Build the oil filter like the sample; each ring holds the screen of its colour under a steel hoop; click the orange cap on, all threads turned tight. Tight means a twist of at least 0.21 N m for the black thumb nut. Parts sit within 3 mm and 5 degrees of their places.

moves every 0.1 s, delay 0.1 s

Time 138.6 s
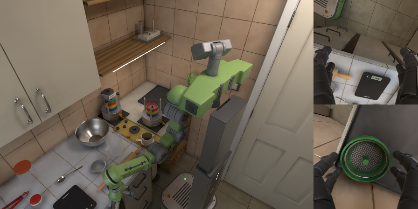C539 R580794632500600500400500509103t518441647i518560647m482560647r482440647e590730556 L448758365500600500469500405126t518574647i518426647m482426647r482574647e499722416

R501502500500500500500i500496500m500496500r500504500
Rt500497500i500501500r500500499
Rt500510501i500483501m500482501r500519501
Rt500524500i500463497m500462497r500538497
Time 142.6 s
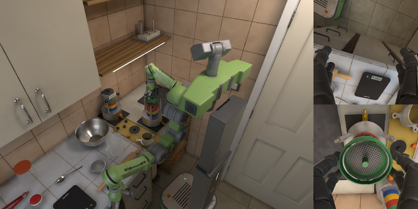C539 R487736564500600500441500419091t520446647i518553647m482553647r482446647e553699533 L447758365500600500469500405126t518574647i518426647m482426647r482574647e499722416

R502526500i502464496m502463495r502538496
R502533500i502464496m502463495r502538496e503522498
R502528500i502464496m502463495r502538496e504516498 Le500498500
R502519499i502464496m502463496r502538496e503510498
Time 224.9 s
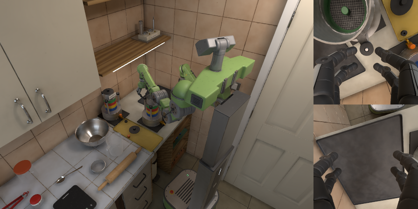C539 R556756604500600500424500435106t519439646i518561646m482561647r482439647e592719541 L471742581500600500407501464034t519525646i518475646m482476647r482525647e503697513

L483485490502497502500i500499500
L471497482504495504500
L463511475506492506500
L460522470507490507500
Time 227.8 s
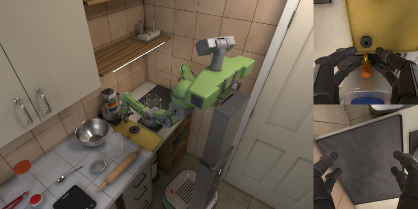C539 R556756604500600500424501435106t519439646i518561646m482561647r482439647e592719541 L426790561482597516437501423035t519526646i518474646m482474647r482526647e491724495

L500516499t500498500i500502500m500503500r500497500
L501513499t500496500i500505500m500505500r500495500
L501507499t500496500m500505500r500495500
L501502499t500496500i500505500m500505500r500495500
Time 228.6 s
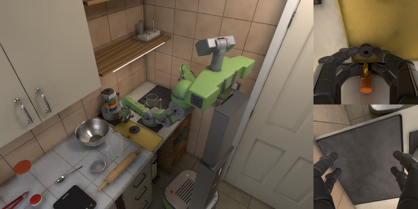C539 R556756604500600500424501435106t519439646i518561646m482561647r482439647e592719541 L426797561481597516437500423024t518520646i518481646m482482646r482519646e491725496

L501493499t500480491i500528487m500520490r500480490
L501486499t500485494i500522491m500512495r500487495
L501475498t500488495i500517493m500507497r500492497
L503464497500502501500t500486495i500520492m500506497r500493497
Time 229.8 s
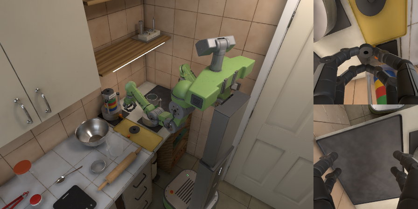C539 R556756604500600500424501435106t519439646i518561646m482561647r482439647e592719541 L441758557486598516414496449020t518518646i518482646m482495642r482505642e499721492

L535456510497528498500
L537458513497529498500t500483493i500525489m500511494r500489494
L539462515497531498500t500484494i500524490m500510495r500490495
L541465516498533498500t500485494i500522491m500509496r500491496
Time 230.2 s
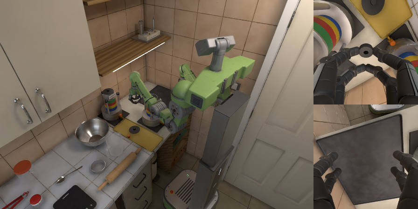C539 R556756604500600500424501435106t519439646i518561646m482561647r482439647e592719541 L458738563495599515400496493020t518518646i518482646m482495642r482506642e502706496

L543469517499534497500m500508496r500492496
L544473518500535497500t500486495i500520492m500507497r500493497
L547479518501536497500
L550485517502536496500i500519493m500506497
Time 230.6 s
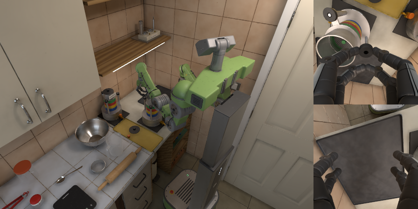C539 R556756604500600500424501435106t519439646i518561646m482561647r482439647e592719541 L476726570506599514409499541020t518518646i518482646m482494642r482506642e508694500

L552492514502536496500t500487495r500494497
L552500510503535496500i500517494m500505498r500495498
L550510503504531496500t500488496m500504498r500496498
L545518498504525497500t500489496i501516495m500503499
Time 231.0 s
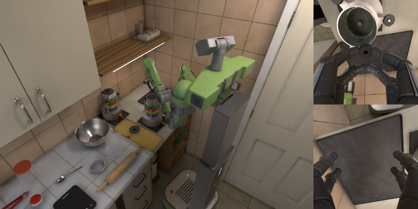C539 R556756604500600500424500435106t519439646i518561646m482561647r482439647e592719541 L498724576517598511441501581020t518518646i518482646m482494642r482506643e515692502

L533521494503516498500r500497499
L520520493501509498500t500490496i501515495m500503499
L510515495i501514495m500502499r500498499
L503509497t500491497i501513495m500501499r500499499
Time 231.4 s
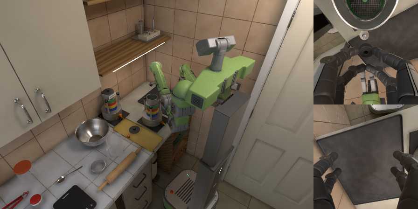C539 R556756604500600500424500435106t519439646i518561646m482561647r482439647e592719541 L510732575522597510459500591021t518518646i518482647m482494643r482507643e518697499

L500503498m500501500
L500501498i501513496m500501500r500499500
L500499498501500500500i501514495
Li501513495m500502499r500498499
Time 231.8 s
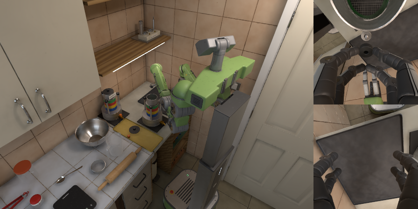C539 R556756604500600500424500435106t519439646i518561646m482561647r482439647e592719541 L511735574523597509460500592021t518519646i518482647m482493643r482507643e519699499

L500499498
Lt500492497i501512496m500500499r500500499
L498503498i501511496
L495507498t500491497i501512496m500501500r500499500
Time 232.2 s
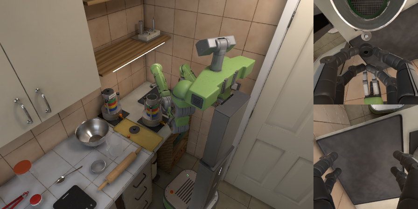C539 R556756604500600500424500435106t519439646i518561646m482561647r482439647e592719541 L511735574522597510460500592021t518519646i518482646m482493643r482507643e519700498

L495507498t500489496i501516494m500504499r500496499
L497505498t500487495i501518493m500506498r500493498
L499506498i501518493r500494497
L500508497t500489496i501516494m500504498r500496498
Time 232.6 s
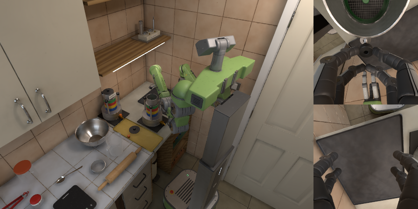C539 R556756604500600500424500435106t519439646i518561646m482561647r482439647e592719541 L509737574523597510460500592021t518519646i518482646m482494643r482507643e518701498

L500508498i501515495m500502499r500498499
L500507498t500491496i501514495r500499499
L500505499t500491497i501513496m500501500r500499500
L501504498i501513496
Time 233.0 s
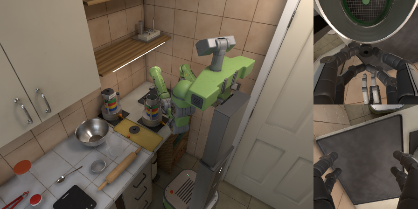C539 R556756604500600500424500435106t519439646i518561646m482561647r482439647e592719541 L509741574522597510460500592021t518519646i518482646m482494643r482507643e518704498

Lt500489496i501516494m500503498r500496498e500491499
Li501516494r500496498e500490499
L500499499t500490497i501515495m500503499r500497499
Li501515494r500498499
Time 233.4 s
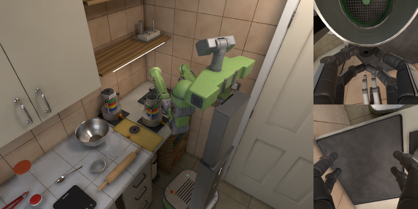C539 R556756604500600500424500435106t519439646i518561646m482561647r482439647e592719541 L509742574522597510460500592021t518519646i518482647m482494642r482507642e518704497

L500500499
L500502498i501514495
L500504498t500493498i501510497m500501500r500499500
Lt500497499i500503499
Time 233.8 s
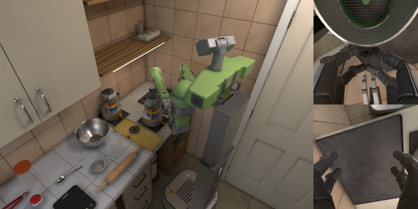C539 R556756604500600500424500435106t519439646i518561646m482561647r482439647e592719541 L509743574523597510460500592021t518519647i518482646m482494643r482507643e518704497

L501502499499500501500t500501500i500499500m500499500r500501500
L502502499497500506500i500499500m500499500
L503503500495500512500t500502500i500499500m500498500r500502500
L503503500494500515500t500502500i500498500m500497500r500503500
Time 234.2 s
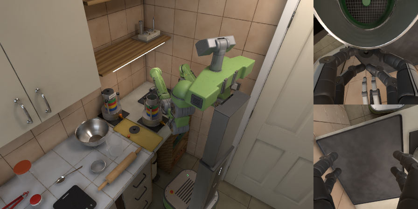C539 R556756604500600500424501435106t519439646i518561646m482561647r482439647e592719541 L509744574517598507460500592024t518520647i518480647m482493643r482508643e520703498

L503503499493500515500t500504500i500496500m500496500r500504500
L506502494496500510500t500502500i500496500m500496500
L510500490i500498500m500491502r500508502
L513500490m500491503r500509503
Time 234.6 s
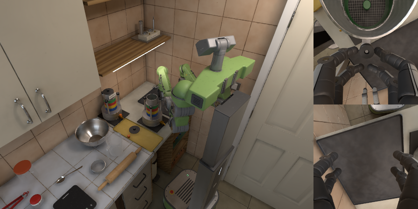C539 R556756605500600500424500435106t519439646i518561646m482561647r482439647e592719541 L511745573500600500460500592032t519525647i518476647m482488643r482512643e525702498

L513500495t500496499i500501500
L503500510t500492498m500496501r500504501
L492499523t500491498
L487498518
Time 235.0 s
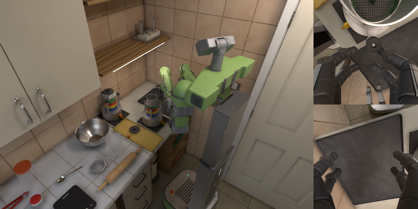C539 R556756604500600500424501435106t519439646i518561646m482561647r482439647e592719541 L514745574500600500460500592033t519525647i518477647m482481646r482520646e526702499

L488500503t499500500m500498500r500502500
L487500494t500501500
L484500492i500506499
L482500495t500501500i500508498
